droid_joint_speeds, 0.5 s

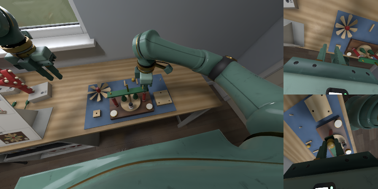R joints 75 27 -68 114 126 -137 -126, 418 -88 188, 0 0 -100, -98 20 0, 25. L joints 109 55 -96 100 132 -111 81, 500 297 259, 0 0 -100, 0 -100 0, 26. Torso joints 298. Base. Camera 149 -14 568, 51 -11 -85, -21 -98 0

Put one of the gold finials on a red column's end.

[0.19, 0.05, -0.23, 0.00, -0.12, 0.34, 1.21, 1.00, -0.01, 0.00, 0.00, -0.01, -0.01, 0.01, -0.01, 0.76, 0.002, 0.000, 0.000, 0.000]
